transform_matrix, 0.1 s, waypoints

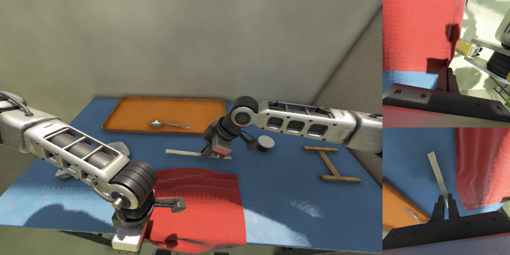R 409 -29 53, 3 40 -91, -100 7 0, 10. L 172 135 23, -24 14 -96, -97 1 25, 2. Base. Camera 121 4 466, 70 3 -71, 4 -100 0
right matrix: -0.066 -0.997 0.032 0.409 -0.912 0.074 0.404 -0.029 -0.406 -0.003 -0.914 0.053; gripper: 0.010
left matrix: -0.048 -0.969 -0.241 0.172 -0.990 0.014 0.141 0.135 -0.134 0.245 -0.960 0.023; gripper: 0.002
base: 0.000 0.000 0.000

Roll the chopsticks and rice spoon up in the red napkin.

right matrix: -0.096 -0.994 0.046 0.360 -0.908 0.106 0.405 -0.026 -0.408 -0.003 -0.913 0.053; gripper: 0.000
left matrix: -0.048 -0.969 -0.241 0.172 -0.990 0.014 0.142 0.135 -0.134 0.245 -0.960 0.023; gripper: 0.000
